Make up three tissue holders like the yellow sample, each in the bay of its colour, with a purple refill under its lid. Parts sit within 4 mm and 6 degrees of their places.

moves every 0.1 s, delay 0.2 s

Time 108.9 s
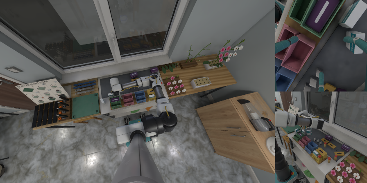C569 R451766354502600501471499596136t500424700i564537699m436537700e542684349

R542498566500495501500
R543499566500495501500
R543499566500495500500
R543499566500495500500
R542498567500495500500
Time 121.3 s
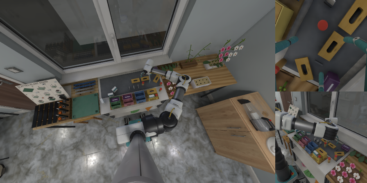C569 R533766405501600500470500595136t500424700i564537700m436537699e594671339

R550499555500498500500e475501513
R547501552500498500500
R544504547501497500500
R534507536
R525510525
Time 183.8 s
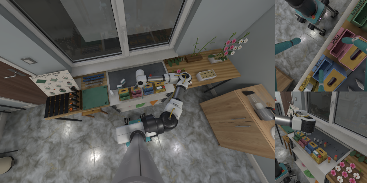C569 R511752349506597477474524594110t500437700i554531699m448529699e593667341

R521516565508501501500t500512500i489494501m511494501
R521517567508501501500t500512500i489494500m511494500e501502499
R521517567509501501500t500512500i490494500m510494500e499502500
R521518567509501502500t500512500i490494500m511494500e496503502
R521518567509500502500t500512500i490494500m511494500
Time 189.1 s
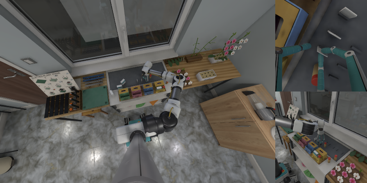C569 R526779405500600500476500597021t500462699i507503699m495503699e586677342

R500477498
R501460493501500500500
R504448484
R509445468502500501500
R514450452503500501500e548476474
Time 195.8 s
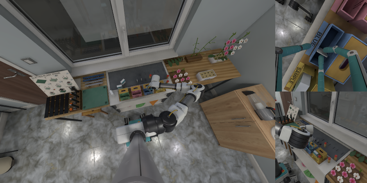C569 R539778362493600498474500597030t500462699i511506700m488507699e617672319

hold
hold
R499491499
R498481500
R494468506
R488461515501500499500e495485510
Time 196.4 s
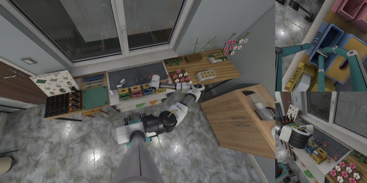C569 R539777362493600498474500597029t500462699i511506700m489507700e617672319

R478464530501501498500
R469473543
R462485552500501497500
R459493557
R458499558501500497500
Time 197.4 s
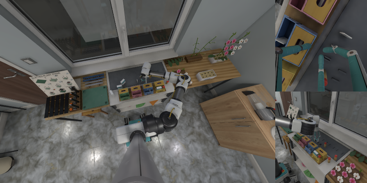C569 R517767395498600499476501597029t500462699i511506700m489507700e589672342

R489509514e481507507
Re491504503
hold
hold
R499499499
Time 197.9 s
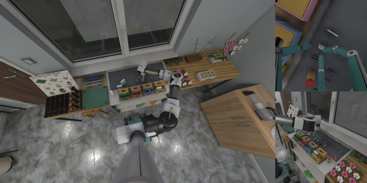C569 R512771402500600500476500597029t500462699i511506700m489507700e581674345

hold
R499500499
R499506499
R499514499
R499518499
R499519499
R499516499500500500500
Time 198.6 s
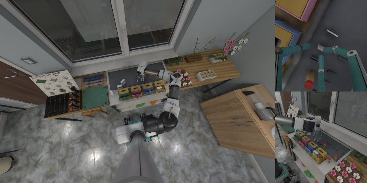C569 R512774402500600500476500597029t500462699i511506700m489507700e580675345

R500513499
R500508499
hold
hold
hold
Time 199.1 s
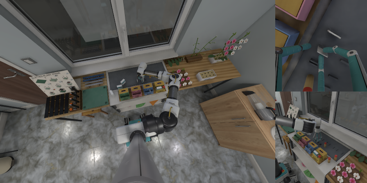C569 R512779402500600500476500597029t500462699i511506700m489507700e579678345

hold
Ri493496498m508495498
hold
Ri493496498
Ri493497499m507497498
Ri492498499m509497497
Ri491499499m510498497
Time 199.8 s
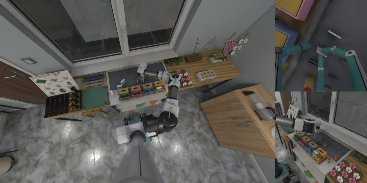C569 R512779402500600500476500597022t500462699i507503698m493502699e579678345

Ri489500497m512499496
Ri487501496m513500496
Ri487502496m513501496
hold
hold
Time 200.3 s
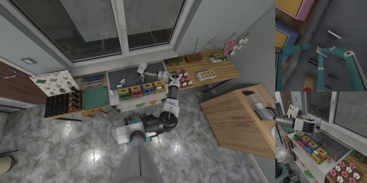C569 R512779402500600500476500597021t500462699i506503700m494503699e579678345

R499490499
R499479498
R497462493
R496452484501500500500e517478498
R492452466502500500500e523479495
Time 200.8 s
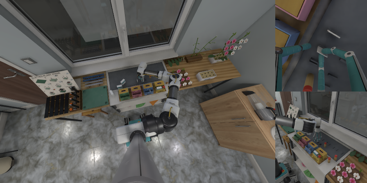C569 R512775402500600500476500597022t500462699i506504700m494504699e580676345

R488460449502500500500e526483492
R485470435502500500500e527490489
R483476429502500500500e522494490
R482480425502500500500e518497491
R482482425502500500500e515499492
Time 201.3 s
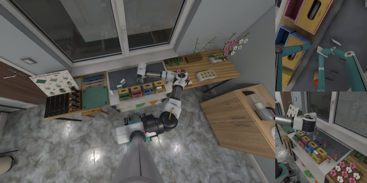C569 R507759382500600504476496597022t500462699i506504700m494504699e589670342

R483485427502500500500e510501494
R484489433502500500500e506504496
R487498445502500500500e502508497
R490509459502500500500e501513497
R493518473502500500500e500514497
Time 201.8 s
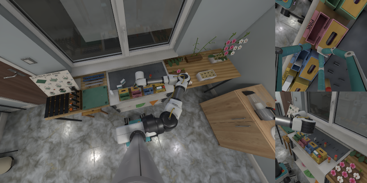C569 R502756360499600507476493597022t500462699i506504700m494504699e592671341

R496525483502500500500e501516496
R498524491e501513496
R499520495
R499513497
hold
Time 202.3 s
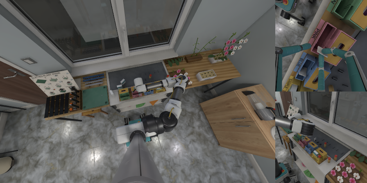C569 R501764353499600509476491597022t500462699i506504700m494504699e591676340

hold
hold
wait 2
R500501499499500502500
R500503499498499503500
R501504499497499504500
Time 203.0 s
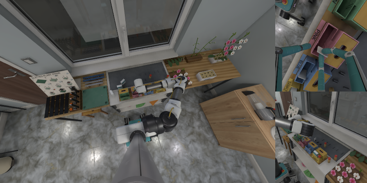C569 R501765353499600509476491597022t500462699i506504700m494504699e591677340

R500505499497499504500
R500505499497499503500
R499506499
R500505498
R500504497
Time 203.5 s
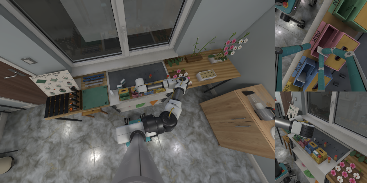C569 R501767352495600505475493597022t500462699i506504700m494504699e594678338

R500503498499500500500
R499504500497500499500
R498504502496500499500
R498505503495500499500
R498505503495500499500
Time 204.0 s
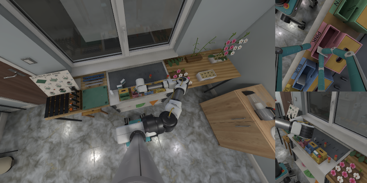C569 R501770352495600503475495597022t500462699i506504700m494504699e593678338

R498505502495500499500
R499506502496500499500
R499506500
R500507500
R499506499
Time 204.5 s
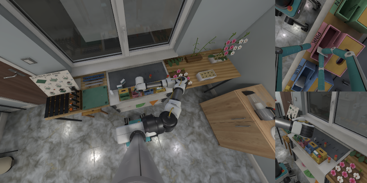C569 R501772353496600497475502597022t500462699i506504700m494504699e591679339

R499507499
R499506499
R499507499
R499506499
R499506499
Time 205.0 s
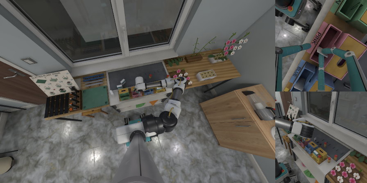C569 R501775353496600496475503597022t500462699i506504700m494504699e590680339

R499506499
R499507499
R500507499
hold
hold
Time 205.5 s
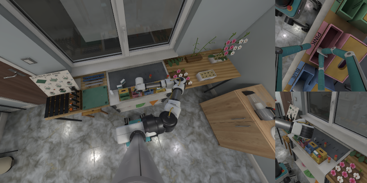C569 R500778353496600496475503597022t500462699i506504700m494504699e590682339

R499500499
hold
hold
Ri505503500m495503500
Ri504502499m496502499
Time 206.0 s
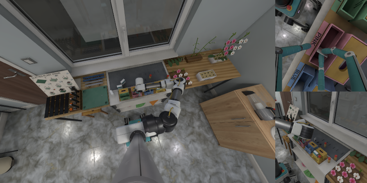C569 R501779353496600496475503597022t500462699i506504700m494504699e590682339

Ri504502499m496502499
Ri503502500m497502500
Ri502501501m498501501
Ri501500501
hold
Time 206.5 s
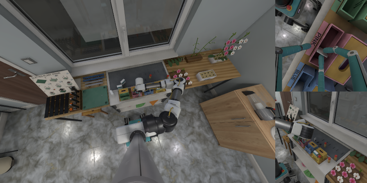C569 R501779353496600496475503597030t500462699i512507700m488507699e590682339

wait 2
R500491499
R499482500e503489502
R499470507e504482504
R498463516501500499500
R497465533
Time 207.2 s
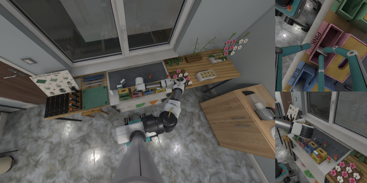C569 R501774354496600497475502597030t500462699i511507700m488507699e590680339

R496472547501500498500
R495483559
R495492565501501498500e477491514
R496499568e473494514
R496502568502501499500
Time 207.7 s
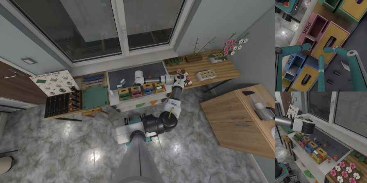C569 R499766373498600497475502597030t500462699i511507700m488507699e586674343

R496506564502500499500
R496509556502500499500
R497511543502500499500
R498512529
R498509516502500499500
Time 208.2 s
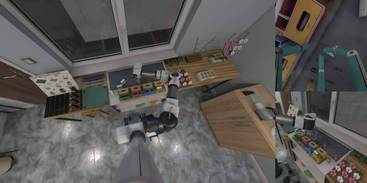C569 R498768394499600498476501597030t500462699i511507700m488507699e575674348

hold
R499501502
hold
hold
hold
R500506499
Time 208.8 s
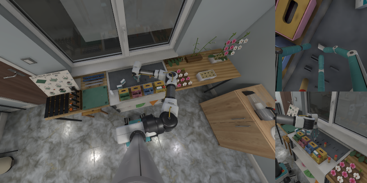C569 R498771399500600500475500597030t500462699i511507700m488507699e572675348

R499514499500501500500
R499519499
R499519499
R499516499e495506500
R499513498
R499508499
